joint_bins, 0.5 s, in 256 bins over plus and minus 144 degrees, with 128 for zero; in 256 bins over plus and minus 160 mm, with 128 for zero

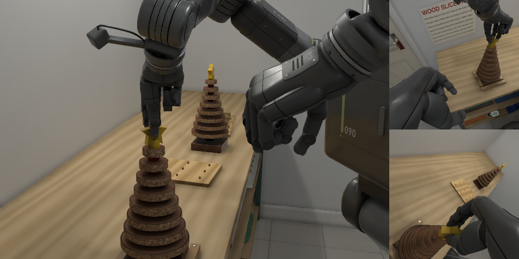R joints 129 2 -120 73 117 -112 153, 479 -79 216, 0 0 -100, -13 -99 0, 10, tips 14 34 124, 23 56 125, 6 61 126, -10 43 56, -22 42 51. L joints 89 70 -49 115 109 -80 31, 389 224 272, -18 -36 -91, -89 45 0, 20, tips 15 -22 124, 15 -71 126, 7 -43 74, -10 -40 66, -22 -39 60. Torso joints 265. Base. Camera 637 672 432, -29 -92 -27, -95 30 1

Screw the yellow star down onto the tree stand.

128 128 128 128 128 128 128 45 119 109 134 129 134 129 130 142 133 128 128 128 128 128 128 128 128 128 128 128 128 128 53 128 128 128 128 128 128 128 128 128 128 128 128 128 128 128 128 128 128 128
